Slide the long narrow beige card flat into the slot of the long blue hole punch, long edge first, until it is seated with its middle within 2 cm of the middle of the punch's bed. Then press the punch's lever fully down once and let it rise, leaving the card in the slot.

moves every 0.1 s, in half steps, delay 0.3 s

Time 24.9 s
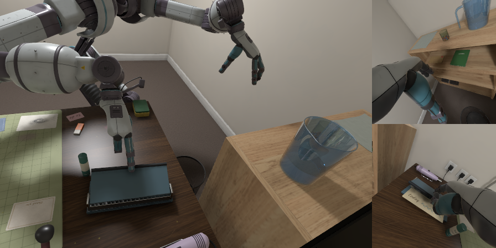C539 R471630365503600492532492406000t544596617i540636650m508550580e344584392 L570584446500600500406500535119t522514652i530370654m506370654e550563567

R498520502
R498528506
R497532510e500494500
R497536510i500499500
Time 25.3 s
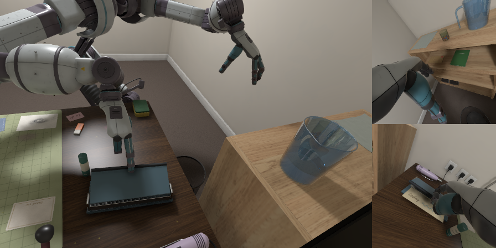C539 R471633365503600492532491406000t544596617i540637650m508550580e344584392 L570584446500600500406500535119t522514652i530370654m506370654e550563567

R497538508
R498540506i500496501
R498542504i500494502
R498548504i501493503
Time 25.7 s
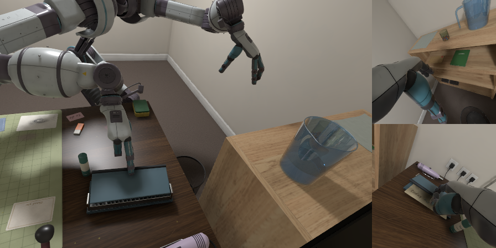C539 R470638367504599490532490406000t544596617i540640648m508550580e343584392 L570583446500600500406500535119t522514652i530370654m506370654e550564567

R498554500i501488505
R498558498i501485506
R500544498511500507500i500484507
R498538502i501484507
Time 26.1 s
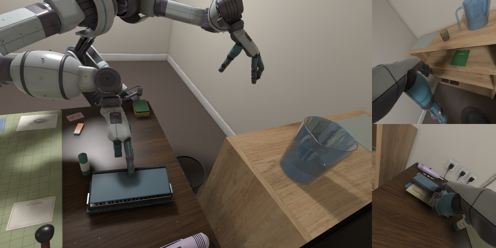C539 R470642368507599487532485406000t544596617i540646645m508550580e342585393 L570583447500600500406500535119t522514652i530370654m506370654e550564567

Ri501482507
Ri500480508
Ri500479508
R500530496i500477508
